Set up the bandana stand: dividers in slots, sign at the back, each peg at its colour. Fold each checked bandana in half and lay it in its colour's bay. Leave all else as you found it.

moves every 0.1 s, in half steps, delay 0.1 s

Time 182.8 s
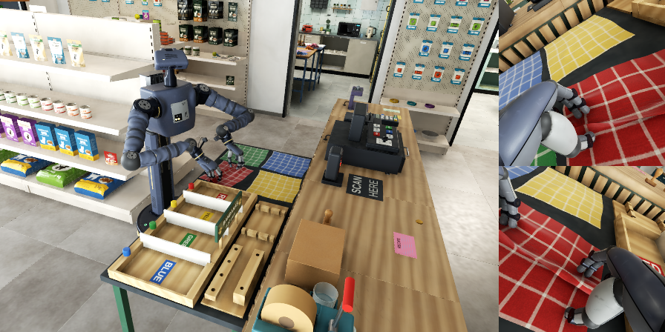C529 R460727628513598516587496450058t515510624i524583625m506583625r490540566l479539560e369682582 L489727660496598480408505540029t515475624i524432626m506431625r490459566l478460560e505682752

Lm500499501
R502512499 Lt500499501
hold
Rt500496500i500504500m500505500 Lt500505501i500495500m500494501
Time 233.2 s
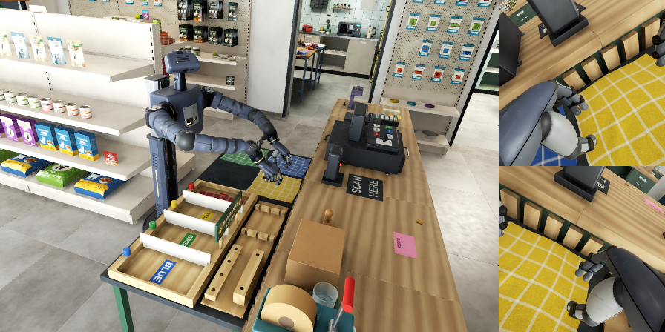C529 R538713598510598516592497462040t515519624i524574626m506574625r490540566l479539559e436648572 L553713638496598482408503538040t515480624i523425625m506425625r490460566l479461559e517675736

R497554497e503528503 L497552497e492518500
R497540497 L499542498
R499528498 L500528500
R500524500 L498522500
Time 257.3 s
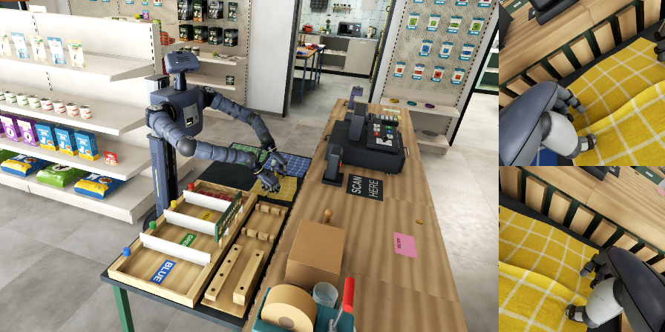C529 R537726597509598517593498464032t515514624i515580625m507544574r490540565l478539559e437655573 L550726638495598482407501536023t515479624i515427625m506456574r490459566l478461559e515681736

R500500500 L500498500502500500500
hold
hold
hold
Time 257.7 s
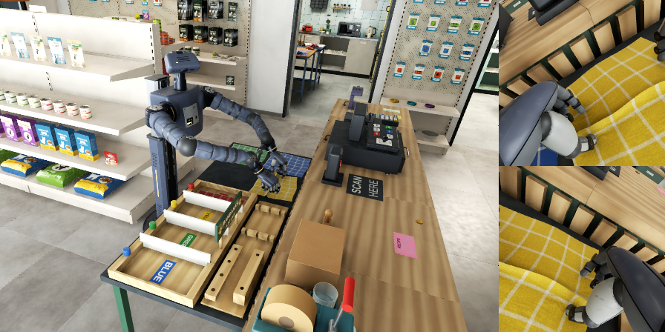C529 R537726597508598517593499464032t515514624i515580625m507544574r490540566l478539560e437655573 L551726638494598483407501536023t515479624i515427625m506456574r490459566l478461559e515681735

R502500500502500500500 L500500500
hold
R500500500 L500500500500500502500
hold
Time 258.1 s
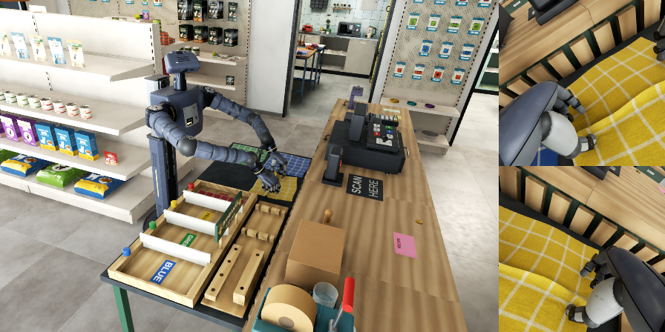C529 R537726597508598518593499464032t515514624i515580625m507544574r490540566l478539560e437655573 L551726638494598483407501536023t515479624i515427625m506456574r490459566l478461559e515681735

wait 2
L502500500
R500504500 L502504500
R500508500 L500506500
R500510500 L498508500
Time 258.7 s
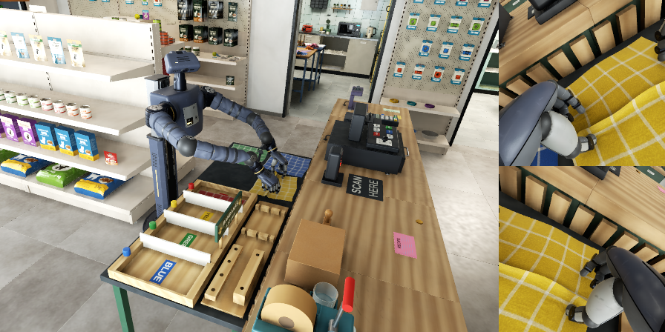C529 R537726597508598518593499464032t515514624i515580625m507544574r490540566l478539560e437656573 L551726638494598483407500536023t515479624i515427625m506456574r490459566l478461559e515681735

R500510500 L500508500
R500508500 L500508500
R500510500e505496503 L500510500
R502510500500500502500e503496503
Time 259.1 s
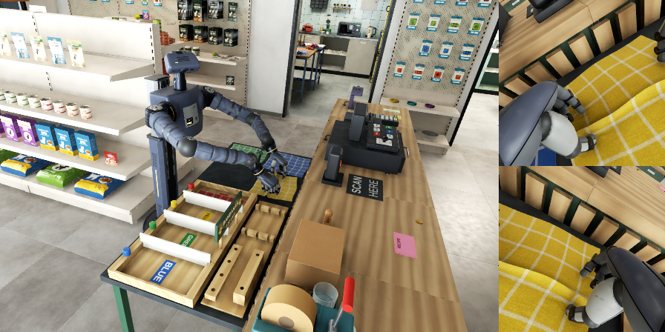C529 R537727597508598518593499464032t515514624i515580625m507544574r490540566l478539560e438656574 L551727638494598483407500536023t515479624i515427625m506456574r490459566l478461559e514681735

hold
hold
hold
R498510501t500505500i500495500 L500510500t500495500i500505500
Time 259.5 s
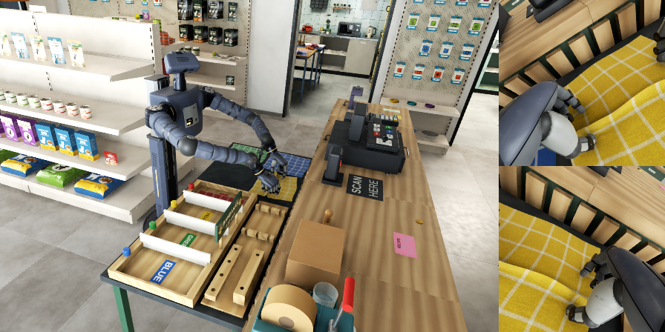C529 R537727597507598518593500464032t515514624i515579625m507544574r490540566l478539560e438656574 L551727638493598483407500536022t515479624i515427625m506456574r490459566l478461559e514682735

L498510501
R496510501i500495500 Li500505500
Rt501504500i500495500 L500510502t500495500i499505500
R498510500t501504500i500495500 L500510500i500505500
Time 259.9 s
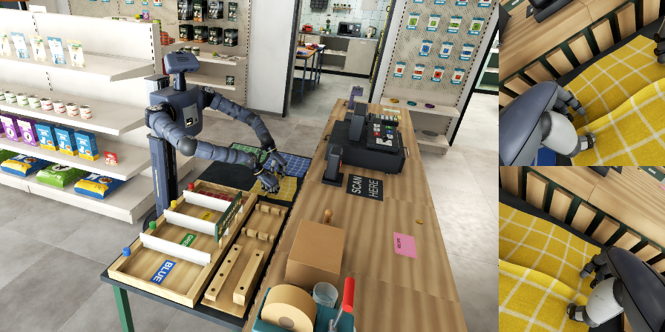C529 R537727598507598518593500464028t514517624i515576625m507544574r490540566l478539560e438656574 L550727638493598483407500536018t515477624i515432625m506456574r490459566l478461559e514682735

R496510501i500495500 L500510500t500495500i500506500
Rt500504500i500494500 L500510502502500500500t500494500i501506500
R496510501t500504500i500494499 L500510502i500506500
R496510501t500504500i500496499 L500510502t500494500i500506500
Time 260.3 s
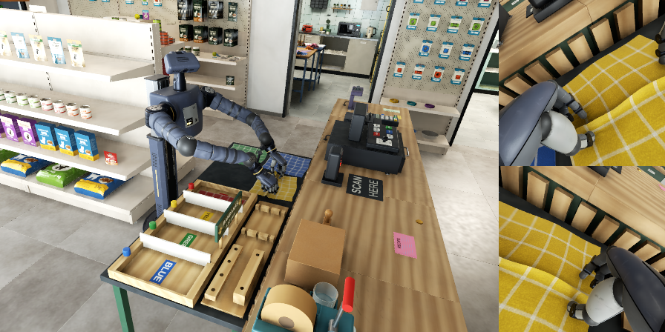C529 R536727598507598517593499464025t515519624i515575626m507544574r490540566l478539560e437656573 L549727638493598483407500536012t515474625i515438626m506456574r490459566l478461559e514682735

R496510501t500504500i500498499 L498510501t500498500i501506500
R496510501t500503500 Li501506500
Rt500503500 L500510500t500500499i501506499
R496508499i500501500 L500510502i501507499e500496502
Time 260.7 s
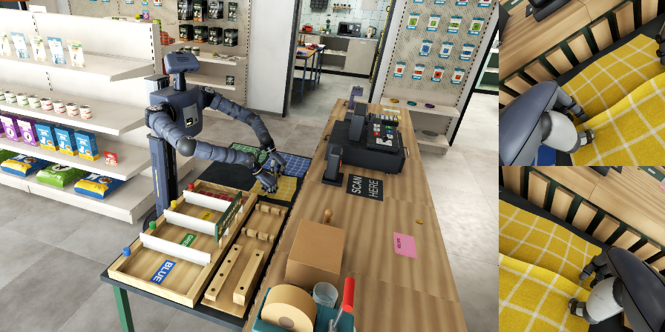C529 R535727598507598518593500464019t515524624i515572625m507544574r490540566l478539560e437656573 L549727639493598483407500536006t515472625i516445626m506456574r490459566l478461559e514682735

R496508501t500503500 Li501506499
Ri500501500 L500508500
Rt500503500 Lt500498500i499500500
Lt500488498i501508497m500500499r500500499l501500499
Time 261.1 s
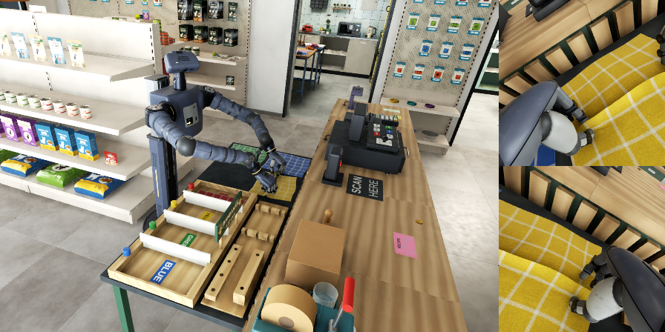C529 R535727599507598517593500464017t515527624i515574625m507544574r490540566l478539560e436655573 L549727639493598483407500536002t515471624i517452625m506456574r490459566l478461559e514681736

Ri500501500 Lt502481495i503515493m500500497r500500497l501500497
Rt500503500 Lt502476493i504520490
Lt502476492m500500497r500500497
Rt500499500i500499500 Li504519490m500500497r500500497l501499498
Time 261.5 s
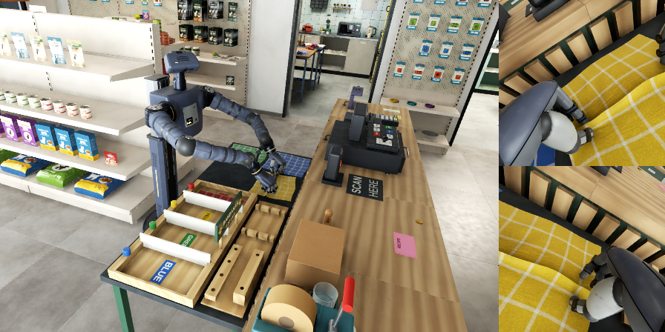C529 R534727599507598518593500464016t515528624i515574625m507544574r490540566l478539560e436655573 L548727639493598483407500536000t515469624i517454624m506456572r490460563l479461557e514681736

Rt501508498i501490499m500500498r500500499l501500499 Lm500500497l501499498
Rt502516496i502483497m500500497r500500497l501500497 Lm500500497r500500497l500499498
Rt502521494i502480495m500500497 Lm500500497l500500498
Rt501517494i502484495m500500497r500500497l501500497 Lm500500497r500499497l500500498
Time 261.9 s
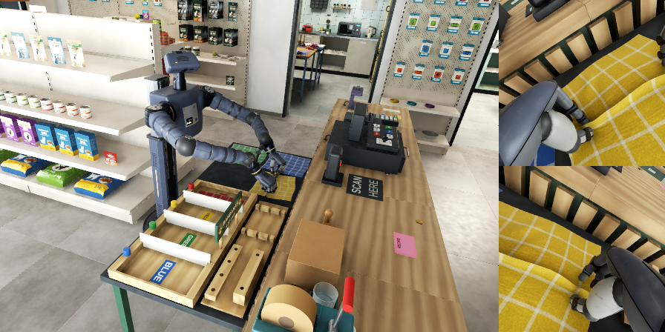C529 R534728599507598517593500464007t516533623i516566624m507544572r490540565l479539558e436655573 L548727639493598483407500536000t515468624i517454624m506456568r490460560l479460554e514681736

Rt501510497m500500497r500500497l501501497 Lm500500497l500499498
Rt500506498i501493498m500500497 Lm500500497r500499498
Rt500501500i500498500m500500497r500500497l500500498 Lm500499498r500499498l500499499
R502504499t500503499i501495499m500500497r500501497l500500498 Ll500499499
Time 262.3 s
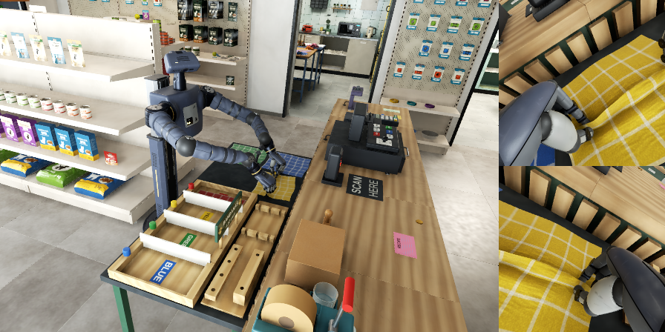C529 R534728599507598518593500464000t516544620i516559622m507544569r490540561l479540555e436655573 L548727639493598483407500536000t515468624i517454624m507456564r490459558l479459552e514681736

Rt500506498i501492498m500500497l500500498 Lm500499499r499499499
Rt500509497i501490497m500500497r500501498l500501498 Lr499499499
Rt501511496i502488496r500501498
Rm500501498l500501499
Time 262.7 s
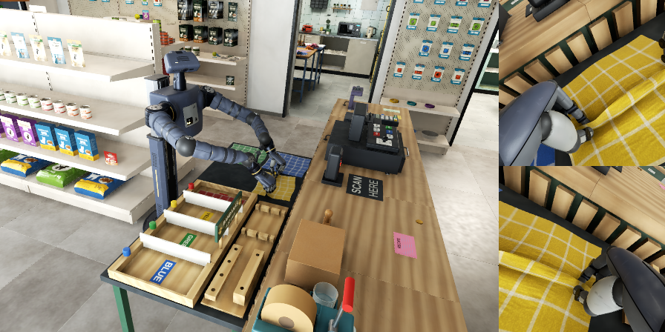C529 R534728599507598518593500464000t516543621i516558623m507544565r490541558l479540552e436655573 L548727639493598483407500536000t515468624i517454624m507455563r490458556l478458551e514681736

Rt501512496r499501499l500501499
Ri502487495r499501499
Lt503477492
Rt500512495i501486495r500501499l500501500
hold
Li504520490
Rt501513495
hold
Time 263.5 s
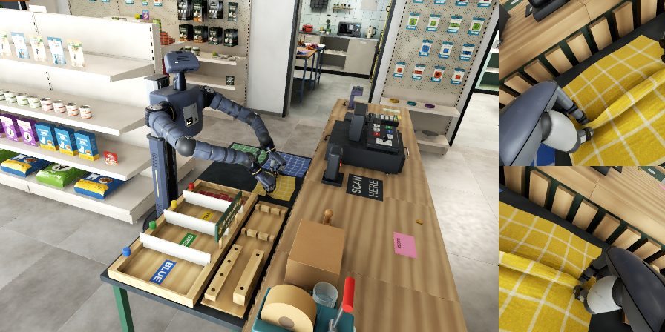C529 R534728599507598518593500464000t516544621i516558624m507545563r490543556l478542551e436655573 L548727639493598483407500536000t515468624i518454624m507455562r490457556l478458551e514681736

R500502498i502485495 L502506500t503476492
R500496498i503485494 L502500500
R502492499t501507498i502490497m500500501r500500501l501499501 L504496501t502482495i502512494m500500501r500500501l500500501
R502490499t499484503i499511502m499500504r500499502 L502494500t501505501i499486503m500501505r500501504l501502503
R500490500t498460503i498532502m499499509r500498506l501497505 L500494500t500529501i497462504m500501507r500502508l501501505
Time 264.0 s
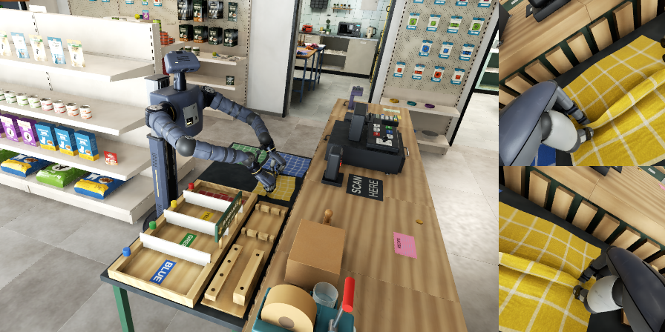C529 R534727598507598518593500464000t516544622i516558624m507545563r490543556l478542551e436655572 L549726639493598484407499536000t515468624i518454624m507455563r490457556l478458551e515681736

R500494500t499454502i499539501m500499506r500498508l500498505 Lt500537500i497452501m500503509r500501505l500502504
R500496500m500500503r500499507l500499504 L500498500i498462498m500501507
Rm500500504l500500502 L500498500r500500502l500500502
Rt500495499r500500502l501500502 Li500494499l501500502
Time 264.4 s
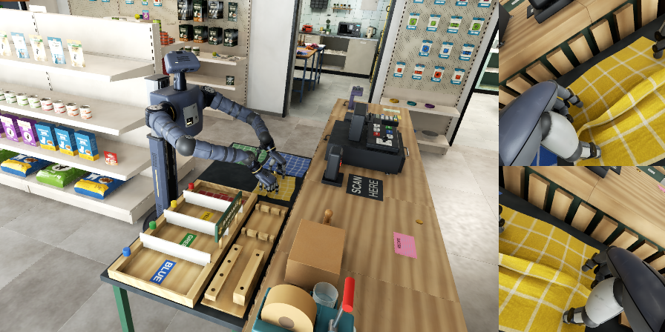C529 R535726598507598518593500464053t515501625i515595626m506544570r490540564l478539556e436654572 L549726639493598484407499536051t515499625i515408627m507458572r490459562l478460556e515681736

R500498500 Li500499500r500500502
Rl500500502 L500498502r500500502l500500501
R500498500l500500502 Ll500500501
R500496500 L500494500r500501501
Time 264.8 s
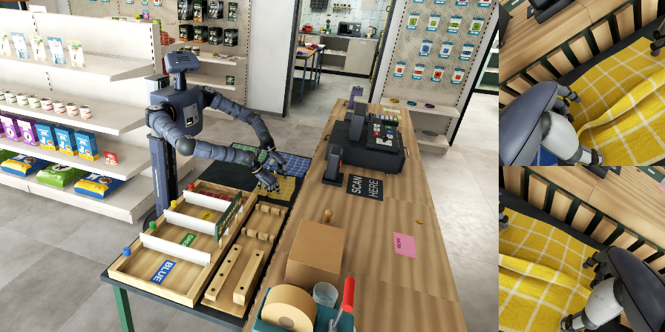C529 R535725598507598518593500464059t515497624i515597625m506544574r490540566l479539558e436654572 L549725639493598484407499536059t515504624i515402625m506457574r490459565l478460558e515681736

R500490500 L500490500
R500484500 L500484500l501501501
R500480502 L500480500
R500478502 L500478500
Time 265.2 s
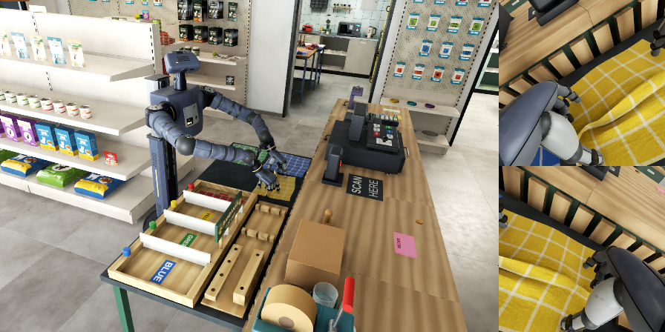C529 R535723598507598518593500464059t515497624i515597625m506544574r490540566l478539560e436653572 L549723639493598483407499536059t515504624i515402626m506457574r490460566l478461559e515680736

R500476500 L500476500
R498480500500500498500 L498480501
R496486501499498496500 L498486501499500498500
R495492503497498493500 L496492501497500493500
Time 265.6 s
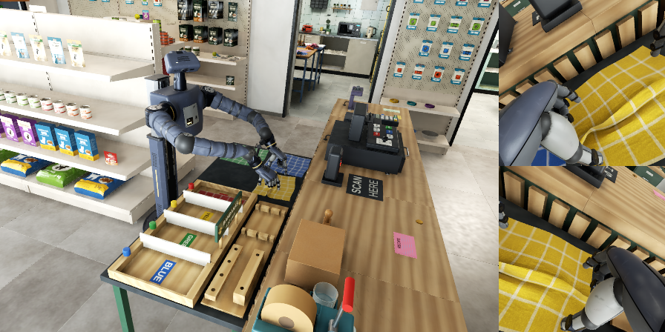C529 R535719599507598518593499464059t515497624i515597625m506544574r490540566l478539560e435651571 L549719639493598483407500536059t515504624i515402626m506457574r490460566l479461560e516678736

R495496505496500491500 L493498503496498491500
R493502504496500491500 L493500504496498491500
R491502504496500491500 L493502503496500491500
R491502504496500491500 L493502503496500489500
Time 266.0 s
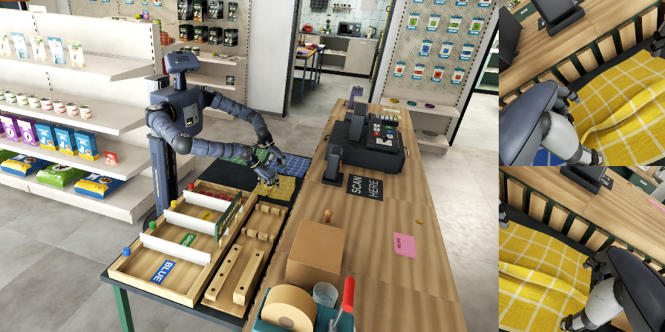C529 R534718599513598515593493464059t515497624i515597625m506544574r490540566l478539560e432652569 L548718639499598481406506535059t515504624i515402626m506457574r490460566l479461560e515679738

R493502504496498489500e489504493 L493502503496500489500
R493502504496498489500 L493500503496500489500
R493500504496500491500 L493502503496498491500
R493502504496500491500 L493502504496498491500
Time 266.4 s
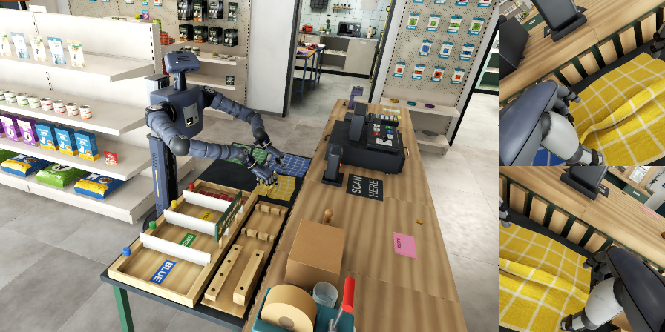C529 R532718600521597513593485466059t515497624i515597625m506544574r490540566l478539560e430653568 L547718639507597478407514535059t515504624i515402626m506457574r490460566l479461560e515681740

R493502504496498489500 L493502504496500489500
R493504504498498491500 L493504503496500491500e500502510
R495508503497500493500 L494508501496500493500
R498512501 L498512501
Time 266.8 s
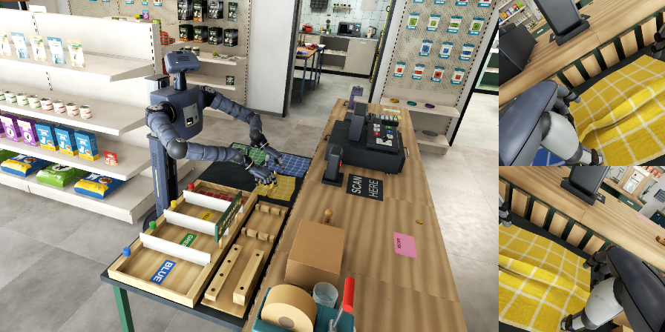C529 R531719601527596510592478467059t515497624i515597625m506544574r490540566l478539560e427656566 L545719640514596476408522534059t515504624i515402626m506457574r490460566l479461560e514682742

R498518501 L500518502500500498500
R500520500 L500520500
R500520500 L500520500
R498518501 L498516500
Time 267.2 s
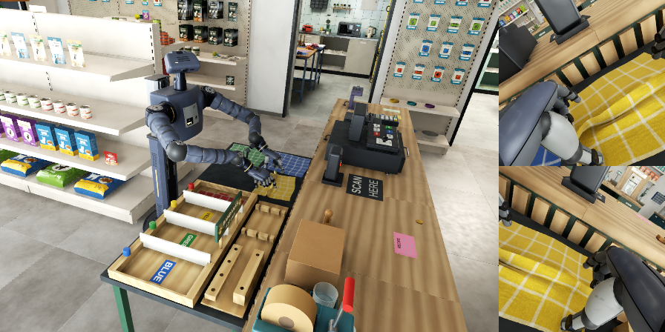C529 R531722601529595509591476467059t515497624i515597625m506544574r490540566l478539560e427659567 L545722640516596475409524533059t515504624i515402626m506457574r490460566l479461560e513684742

R495514503 L493512503
R491508504 L489508504
R484506507 L484506507
R480506508t500498500 L482504508t500503500
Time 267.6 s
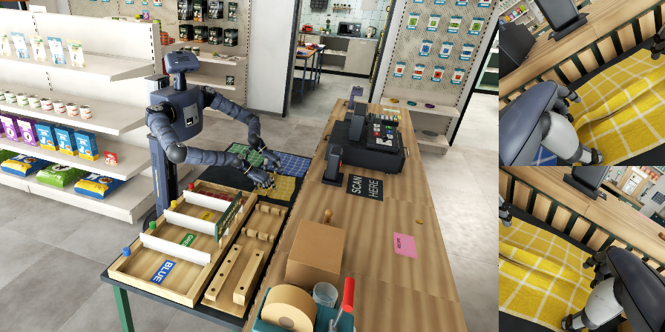C529 R530724601529595510591476467057t515498625i515597625m506544574r490540566l478539560e426661567 L544724641516595475409524533057t515501625i515402626m506457574r490460566l479461560e513685743

R480504508t500496500e487498493 L480504508
R480504508e487498493 L480504508t499507499
R480506508t500493499e489504495 L480506508t499507499
R478506507e487506495 L480506508t499508499
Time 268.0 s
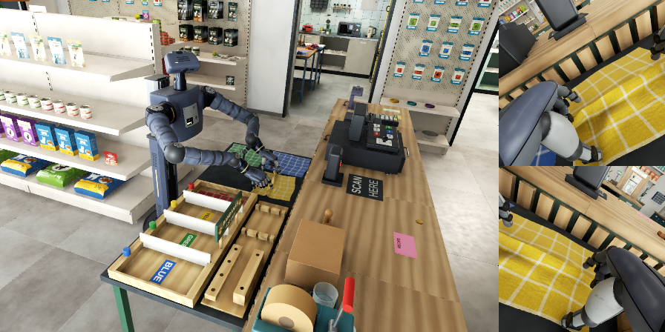C529 R526724603529595510591476467056t515499625i515597625m506544574r490540566l478539560e424661566 L541724642516595475409524533055t515499625i515402626m506457574r490460566l479461560e512686744

R478506505t500493498e487504495 L478506507t499509498
R478506505t500493498e487506495 L478506507
R480506508t500493498e489504495 L478506507t499509498
R479506509t499493498 L479506509
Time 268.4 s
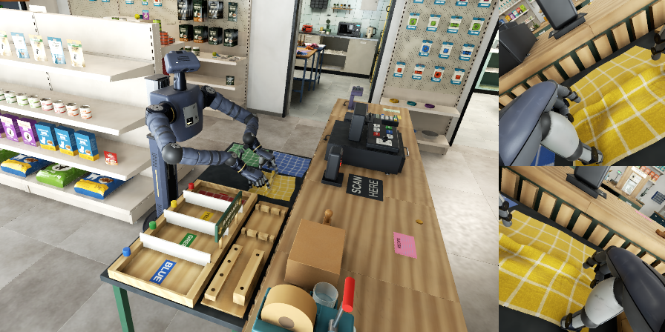C529 R522724604529595510591476466057t516498625i515597625m506544574r490540566l478539560e421661564 L537724643516595475409524533057t515502625i515402626m506457574r490460566l479461560e512687745

R480504508 L479506509t500508498
R478504507t499493499 L479506509
R478504505 L478506507
R480506508 L478506507t499506498
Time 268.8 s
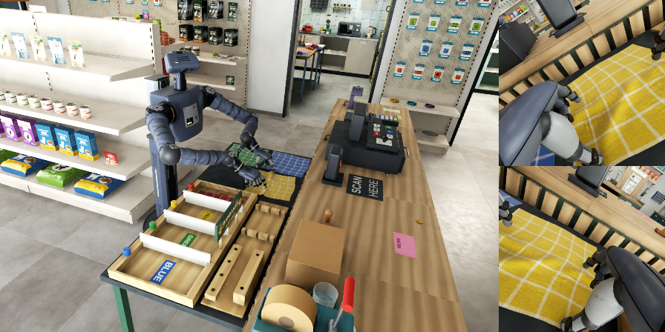C529 R518724605529595510591476466060t515495624i515597625m506544574r490540566l478539560e419662563 L533724645516595475409524533060t515504624i515402626m506457574r490460566l479461560e511687746

R480506506 L480506508
R480504506t500496499 L482502508t499505499
R482500506t500496499 L484498507t499505499e501496502
R488490505t499497499 L489490504
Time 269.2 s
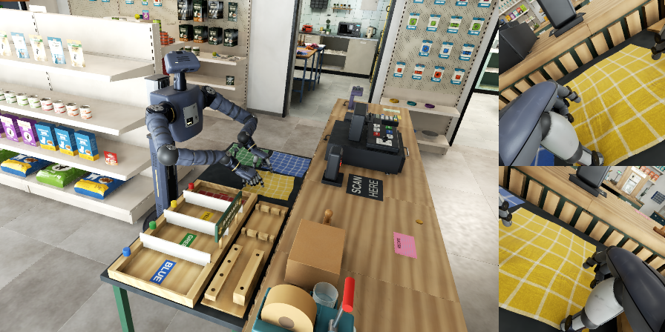C529 R515724607529595510591476466061t515495624i515597625m506544574r490540566l478539560e417662563 L529724646516595475409524533061t515506624i515402626m506457574r490460566l479461560e510688747

R496480501t499500500 L495480503t500499500
R498476500t500503501 L498476501t500496501
R498480500t501504501 L500478500t501495501
R500486500 L500486498
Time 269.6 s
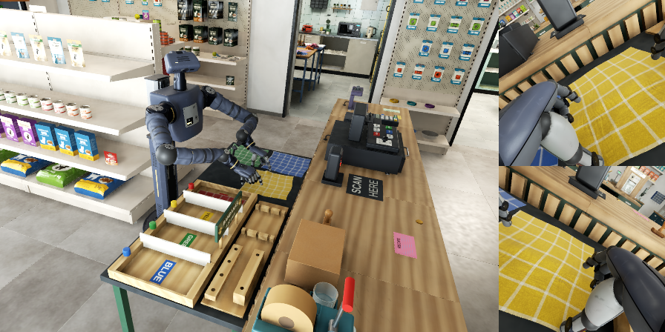C529 R513721607529595510591476466063t514493624i515597625m506544574r490540566l478539560e415661562 L527721647516595475409524533063t514507623i515402626m506457574r490460566l479461560e511687747

L500494498
R500498500t500501500
hold
Rt500501500i500499500 Lt500497501
R502500500t500509500i500490500 L502500500t500489501i500509500
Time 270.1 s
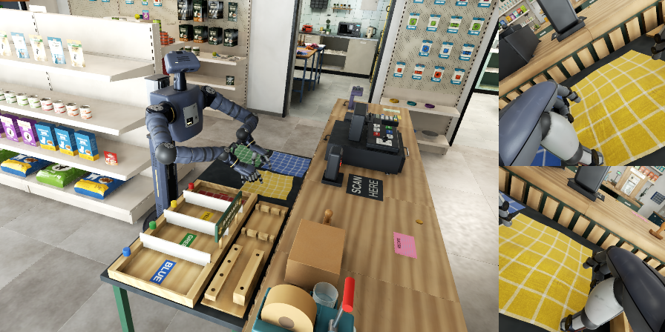C529 R513719607529595510591476467059t515496624i515597625m506544574r490540566l478539560e415660562 L528719646516595475409524533059t515504624i515402626m506457574r490460566l479461560e511686747

R507502497t500512500i500488500e506496501 L506500499t500487500i500512500
R511502496t500512500i500488500e510492502 L509502498500498502500i500511500
R514502495501498502500t500512500i500488500 L513504497t500491500i500511500
R514502495t500511500i500488500 L514504495501500502500t500489500i500511500
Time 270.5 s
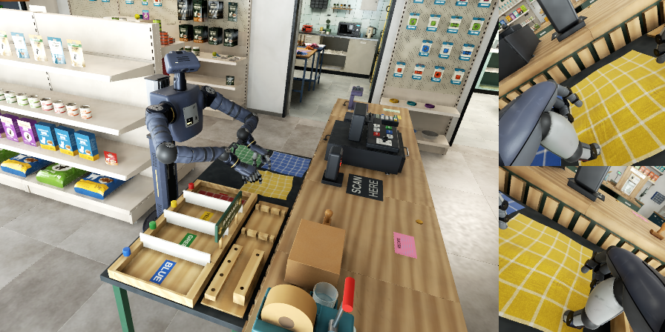C529 R514720607529595510591476467042t515507624i515586625m506544574r490540566l478539560e416659562 L529719646516596475409524533041t515492624i515414626m506457574r490460566l479461560e512686747

R514502495t500510500i500490500 L514502495t500489500i500511500
R514504495500500502500t500508500i500495500 L514502495t500492500i500505500
R515502495t500502500i500497500 L513502497500498502500t500498500i500504500
R516502493501500502500t500502500 L513502497t500498500
